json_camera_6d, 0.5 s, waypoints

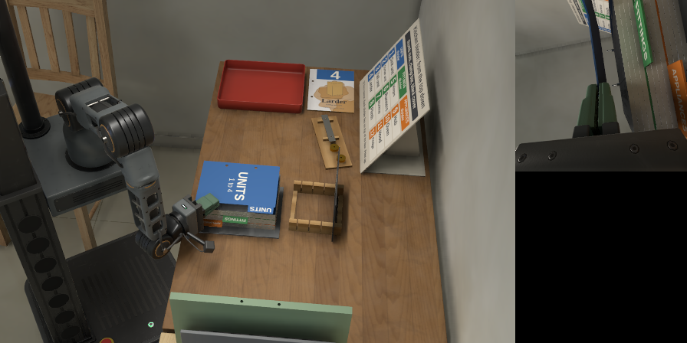R -121 78 1804, 72 -50 48, -1 69 73, 1. Base. Camera 1464, 0 -69 -73
{"arm": {"position": [-0.121, 0.078, 1.804], "rotation": [0.690, 0.528, -0.495, -0.005, 0.688, 0.726], "gripper": 0.001}, "base": [0.000, 0.000, 0.000]}

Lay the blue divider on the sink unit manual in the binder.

{"arm": {"position": [-0.118, 0.084, 1.809], "rotation": [0.696, 0.519, -0.497, -0.002, 0.693, 0.721], "gripper": 0.000}, "base": [0.000, 0.000, 0.000]}
